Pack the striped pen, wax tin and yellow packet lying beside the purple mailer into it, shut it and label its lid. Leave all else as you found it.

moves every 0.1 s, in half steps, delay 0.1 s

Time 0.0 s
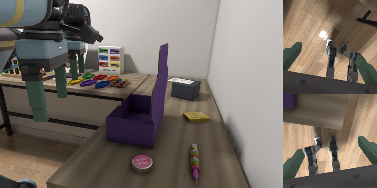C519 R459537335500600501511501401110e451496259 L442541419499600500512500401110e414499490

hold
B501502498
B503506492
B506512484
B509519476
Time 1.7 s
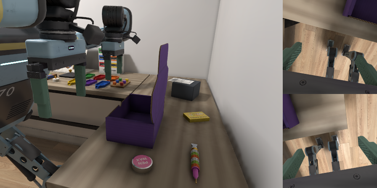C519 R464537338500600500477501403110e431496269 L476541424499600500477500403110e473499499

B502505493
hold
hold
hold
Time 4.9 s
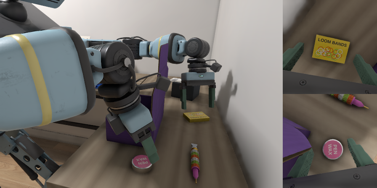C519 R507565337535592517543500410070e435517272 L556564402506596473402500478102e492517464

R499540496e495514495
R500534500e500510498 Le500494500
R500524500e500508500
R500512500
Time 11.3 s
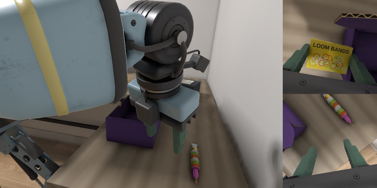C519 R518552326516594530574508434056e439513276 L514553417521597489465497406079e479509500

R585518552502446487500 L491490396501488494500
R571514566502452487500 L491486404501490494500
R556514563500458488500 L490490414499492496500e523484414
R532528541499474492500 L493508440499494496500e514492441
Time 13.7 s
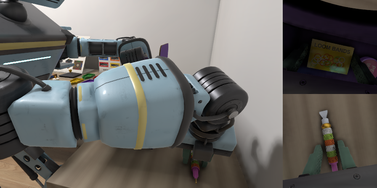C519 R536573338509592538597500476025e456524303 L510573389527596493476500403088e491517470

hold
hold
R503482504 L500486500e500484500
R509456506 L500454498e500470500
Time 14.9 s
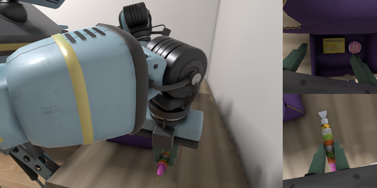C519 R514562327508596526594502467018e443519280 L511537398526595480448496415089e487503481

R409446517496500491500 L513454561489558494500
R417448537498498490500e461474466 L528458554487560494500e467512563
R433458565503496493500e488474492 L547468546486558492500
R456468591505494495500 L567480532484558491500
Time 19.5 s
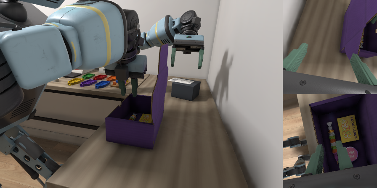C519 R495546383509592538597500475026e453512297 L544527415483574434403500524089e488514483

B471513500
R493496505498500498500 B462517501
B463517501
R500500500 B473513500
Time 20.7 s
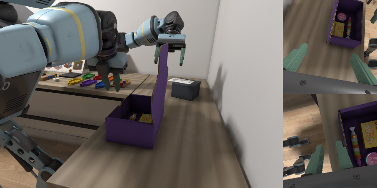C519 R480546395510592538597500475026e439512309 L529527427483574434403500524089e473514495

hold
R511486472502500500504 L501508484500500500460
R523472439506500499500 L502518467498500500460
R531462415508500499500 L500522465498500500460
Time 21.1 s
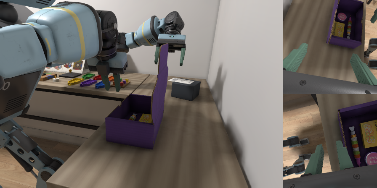C519 R480546395510592538597500476027e438512308 L529527426483574434403500524089e473514494

R534458408506500501500 L498516476500500500460
R536456408504500499500 L498510488500500500470
R538458408504500499500e473484464
R538460406
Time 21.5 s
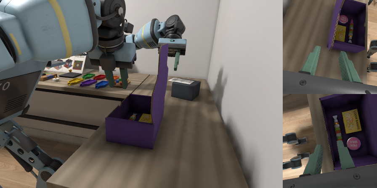C519 R488537374510590542597500475030e433511298 L529532420483573434403500524032e474516492

R537460404502500498500
R539462403
R542464405
R552476417
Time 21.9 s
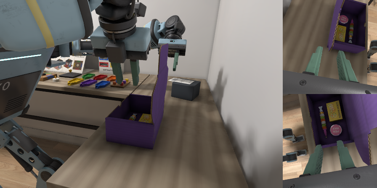C519 R495529356511589544597500476030e429508293 L529532420483573434403500524031e474516492

R558494437500500500500
R548514465
R534524488
R518520499
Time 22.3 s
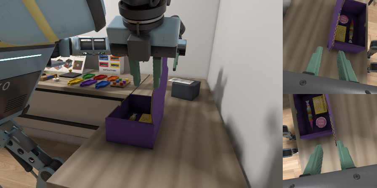C519 R507526339511589544597501476030e432506298 L529532420483573434403500524031e474516492

hold
hold
hold
R504522509e502506500 L495516485
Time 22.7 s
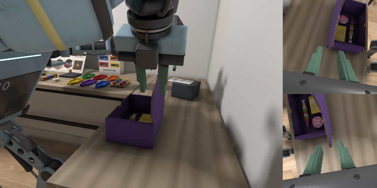C519 R509529339511589544597500476030e433507299 L529532420483573434403500524031e474516492

R508544519502500500500e504518499 L490530467
R510552521e502524500 L491538461
R508544519 L492532467
R503526514 L494520481
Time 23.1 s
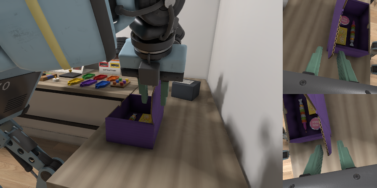C519 R511537342511589544597500476030e433510299 L527538414483573434403500525031e474519491

L497508494
hold
hold
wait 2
R500500500500500500470 L500500500500500502469
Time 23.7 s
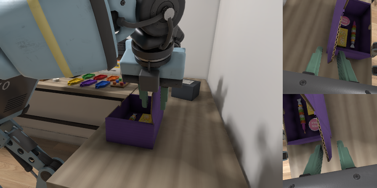C519 R511539343511589544597500476030e433512299 L527539412483573434403500524031e474520490

hold
hold
hold
hold
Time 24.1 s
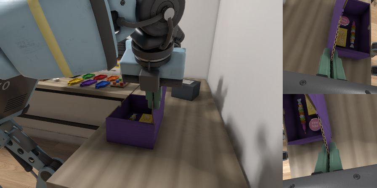C519 R511539343511589544597500476003e433512299 L527539412483573434403499524003e474520490

hold
R496500501500508500500 L498500500500492498500
R490498502500524500500 L490500502499476496500
R484498503500538498500 L484500503499462496500
R481500506500544498500 L482500503499456496500
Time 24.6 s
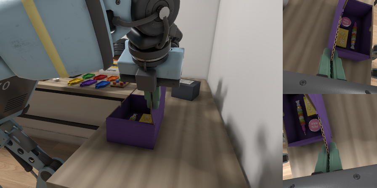C519 R510539343515589543595500468003e432512297 L526539412489573433401500516002e473521494

R479502508500550498500 L480502502499450496500e471498564
R478502512499556496500e472492467 L478502500499444494500e469488563
R478504514499560494500e475488472 L475502498497440492500
R479504516501560494500e483486483 L475504494497440492500
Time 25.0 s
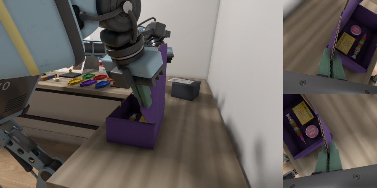C519 R506539346533588534577496436003e425513288 L521540412516572432402503480002e467521508

R481506518501560492500e490494492 L472506493494440491500e489504516
R481508520502562489500e500502502 L474508489492442487500e499534496
R482512522503562485500 L475510488489442486500e510548476
R484514525507562480500 L477512484485438484500
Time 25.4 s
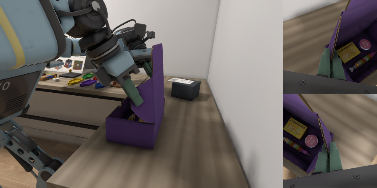C519 R502540349550585519547493412003e422511285 L516540411545568442417507444003e464523512

R487518527508566476500 L476516482482434481500
R487520527511564472500 L476518480477436476500
R488522525512556467500 L478520482475444474500
R491524520508542466500 L483522487477458472500
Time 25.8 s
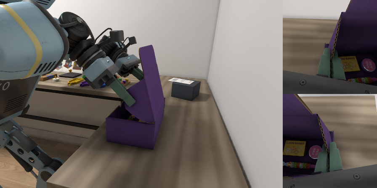C519 R498542356570571491494494400003e428513291 L509543407580550466458506409003e469534501

R492526514504526465500 L486524492480474469500e499548462
R491526508500514465500 L489524496484486468500e493538483
R492526503497506470500 L490522500490494469500e489532498
R494524503495500472500 L492520501493498473500e489526504
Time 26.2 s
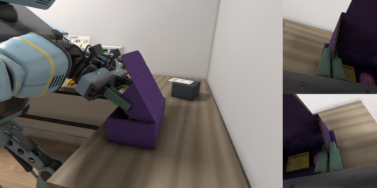C519 R496547359583550476472502404003e432520297 L506548405595525479479497402002e469544492

R494522501493500475500 L496520501495500474500
R496518501497500484500 L498514500497500482500
R500510500499500494500 L500508500499500492500
L500502500
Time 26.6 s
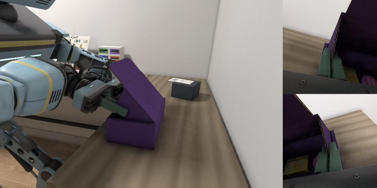C519 R494551359591532475472504404003e432525298 L505551405598506479479496402002e467549493

hold
R502504500500500502540
R502504500500500502540
R502502500500500502540
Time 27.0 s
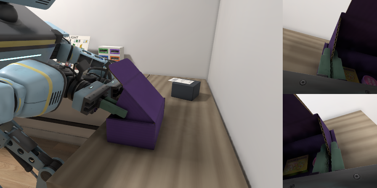C519 R494551359591532475472504404015e432525298 L505552405598505479479496402002e467550493

R500500500500500502535
hold
hold
hold
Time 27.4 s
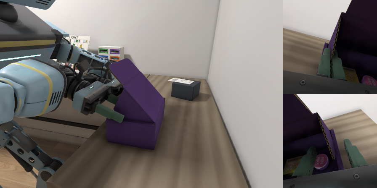C519 R494551359591533475472503404057e432525298 L505552405598505479479496402002e467550493

R487494504500500502500e502490502
R462484513501500508500e505486505
R444476506502500510500e500484498
R443476488504500511500e488484480
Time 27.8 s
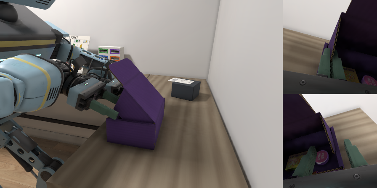C519 R489549361590536475472503404057e433523298 L505552405598505479479496402002e467549493

R454484460504500511500
R472496436502500510500
R488494433499500506500
R495484448495498505500e457478455
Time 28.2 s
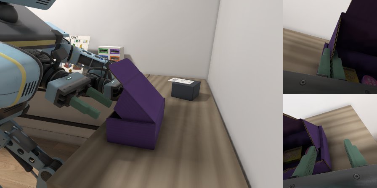C519 R481546351587543476472503404057e427521290 L505552405598505479479496402002e467550493

R504460469483490507500e470456471
R514436485470480512500e478436482
R519424494460472513500
R520422496456470514500
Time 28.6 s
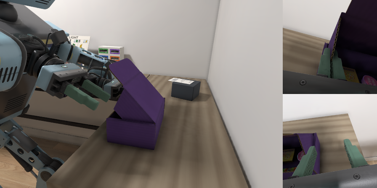C519 R482536345586545478482486403057e419513282 L505552405598506479479496402002e467549493

R519422503454470516500
R518426511454468516500e489430508
R518434523455468518500
R519442535455468518500
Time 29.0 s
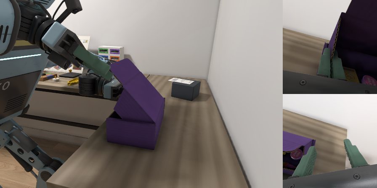C519 R486520346585549482508453412057e416498282 L505552405598505479479496402002e467549493

R521454547455468518500
R522468553455468520500
R523480559455468520500
R522490563455468520500
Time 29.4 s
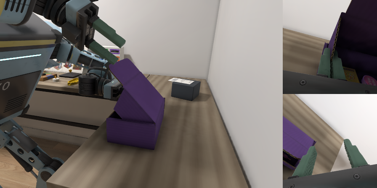C519 R491510357582556484535431437057e420487291 L505552405598505479479497402002e467550493

R522494567455470520500e531460572
R524496567455470520500e528462576
R519500562462472517500
R510506553472480513500
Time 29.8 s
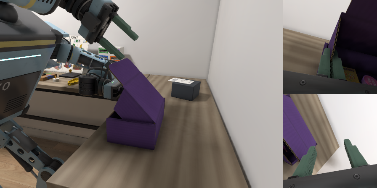C519 R496509371576562482557423472057e427479306 L505552405598505479479497402002e467550493

R488518535483488509500
R464532515
R460544501500498502500
R470552501503500504500
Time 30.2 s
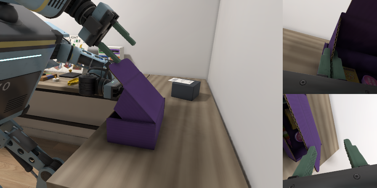C519 R491514377574565482563424485057e430477314 L505552405598505479479497402002e467550493

R486560501501502506500e510518498
R502564498501502506500
R517562495501500506500
R529558493501500506500
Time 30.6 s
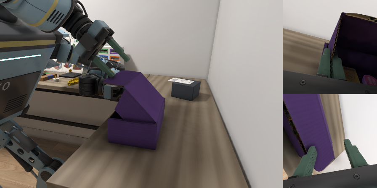C519 R489524378572567482565426484057e432481313 L505552406598505479479497402002e467550492

R523536494
R508504499502500502500
R498478502
R496460503
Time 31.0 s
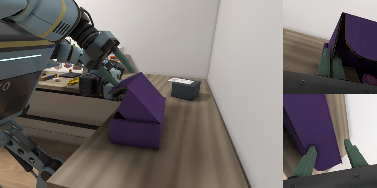C519 R492531377569570483568428484057e434485312 L505552406598505480480497402003e467550492

R498466500
R500482500
hold
R502500500
